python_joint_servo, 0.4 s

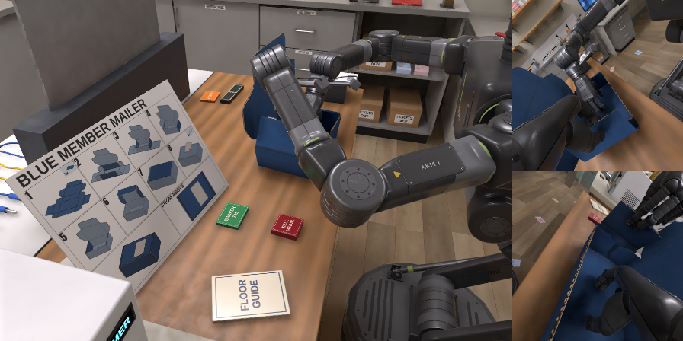R joints 84 38 -81 104 87 -57 -10, 466 -37 17, 1 1 -100, 29 96 1, 52, tips 15 13 124, 24 81 125, 6 81 125, -10 40 66, -21 39 60. L joints 85 37 -58 90 107 -89 -42, 479 118 138, 0 1 -100, 11 99 1, 0, tips 15 -39 123, 22 -51 125, 5 -52 124, -10 -42 56, -22 -41 52. Torso joints 223. Base. Camera 299 948 637, 25 -77 -59, -95 -31 0
right.servo_j([1.467, 0.662, -1.411, 1.821, 1.514, -0.992, -0.166])
right.gripper.move(0.052)
right.move_thumb(0.015, 0.013, 0.124)
right.move_index(0.024, 0.081, 0.125)
right.move_middle(0.006, 0.081, 0.125)
right.move_ring(-0.010, 0.040, 0.066)
right.move_little(-0.021, 0.039, 0.060)
left.servo_j([1.492, 0.652, -1.009, 1.571, 1.866, -1.562, -0.740])
left.gripper.move(0.000)
left.move_thumb(0.015, -0.039, 0.123)
left.move_index(0.022, -0.051, 0.125)
left.move_middle(0.005, -0.052, 0.124)
left.move_ring(-0.010, -0.042, 0.056)
left.move_little(-0.022, -0.041, 0.052)
torso.move(0.223)
base.move(0.000, 0.000, 0.000)

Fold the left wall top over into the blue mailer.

right.servo_j([1.435, 0.672, -1.419, 1.822, 1.502, -0.959, -0.186])
right.gripper.move(0.051)
right.move_thumb(0.013, 0.014, 0.124)
right.move_index(0.024, 0.081, 0.126)
right.move_middle(0.006, 0.080, 0.126)
right.move_little(-0.021, 0.039, 0.059)
left.servo_j([1.457, 0.712, -0.970, 1.543, 1.905, -1.578, -0.822])
left.move_thumb(0.015, -0.038, 0.124)
left.move_index(0.021, -0.052, 0.126)
left.move_middle(0.005, -0.053, 0.124)
